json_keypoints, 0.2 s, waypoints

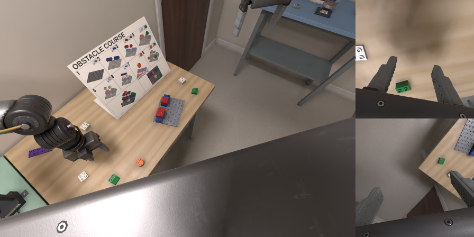R 508 -378 392, 0 0 -100, 0 100 0, 110. L 362 242 70, -5 -13 -99, 28 -95 11, 57. Camera 113 -17 686, 46 -13 -88, -27 -96 0
{"right": {"points": [508.4, -377.9, 512.1, 508.3, -442.8, 392.1, 508.4, -312.8, 392.2]}, "left": {"points": [367.9, 258.4, 189.1, 372.5, 205.6, 74.7, 351.2, 279.2, 65.9]}}

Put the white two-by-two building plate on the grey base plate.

{"right": {"points": [508.1, -378.2, 512.2, 507.8, -443.2, 392.2, 508.3, -313.2, 392.2]}, "left": {"points": [328.5, 340.1, 173.7, 326.8, 292.9, 56.9, 290.8, 361.1, 55.3]}}
